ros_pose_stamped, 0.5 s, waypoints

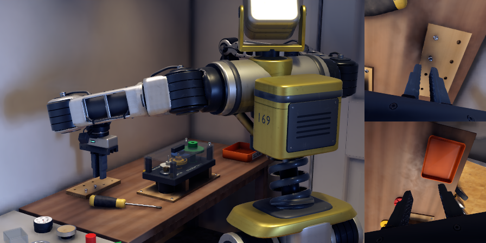R 613 -241 187, 0 0 -100, -57 -82 0, 46. L 489 282 54, 0 0 -100, 87 50 0, 16. Base. Camera -1038 776 600, 87 -44 -24, -45 -89 0
right_pose: {position: {x: 0.6126, y: -0.2407, z: 0.1872}, orientation: {x: -0.954, y: 0.301, z: 0.000, w: 0.000}}
right_gripper: {position: 0.0457}
left_pose: {position: {x: 0.4891, y: 0.2819, z: 0.0539}, orientation: {x: -0.500, y: -0.866, z: 0.000, w: 0.001}}
left_gripper: {position: 0.0157}
base: {forward: 0.0000, left: 0.0000, turn_left: 0.000}

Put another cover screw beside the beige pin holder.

left_pose: {position: {x: 0.4995, y: 0.1735, z: 0.1023}, orientation: {x: -0.842, y: -0.540, z: -0.001, w: 0.000}}
